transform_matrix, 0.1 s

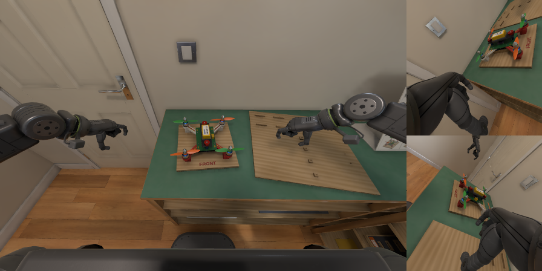R 434 -314 172, 0 0 -100, 44 90 0, 41, tips 12 3 97, 12 75 98, 6 37 62, -9 34 55, -18 33 50. L 432 315 173, 0 0 -100, -87 50 0, 40, tips 13 -3 98, 13 -76 98, 6 -36 62, -8 -33 56, -18 -32 50. Base. Head 0 50. Camera 129 0 565, 64 0 -77, 0 -100 0
right matrix: -0.897 0.443 -0.002 0.434 0.443 0.897 -0.001 -0.314 0.001 -0.002 -1.000 0.172; gripper: 0.041; thumb: 0.012 0.003 0.097; index: 0.012 0.075 0.098; middle: 0.006 0.037 0.062; ring: -0.009 0.034 0.055; little: -0.018 0.033 0.050
left matrix: -0.498 -0.867 0.002 0.432 -0.867 0.498 0.001 0.315 -0.002 -0.002 -1.000 0.173; gripper: 0.040; thumb: 0.013 -0.003 0.098; index: 0.013 -0.076 0.098; middle: 0.006 -0.036 0.062; ring: -0.008 -0.033 0.056; little: -0.018 -0.032 0.050
base: 0.000 0.000 0.000
head: 0.002 0.871

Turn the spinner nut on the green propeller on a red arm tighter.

right matrix: -0.868 0.496 -0.003 0.433 0.496 0.868 -0.001 -0.324 0.002 -0.002 -1.000 0.172; index: 0.013 0.075 0.098; middle: 0.006 0.037 0.063
left matrix: -0.498 -0.867 0.002 0.432 -0.867 0.498 0.000 0.315 -0.001 -0.002 -1.000 0.173; middle: 0.006 -0.037 0.061; ring: -0.008 -0.034 0.056
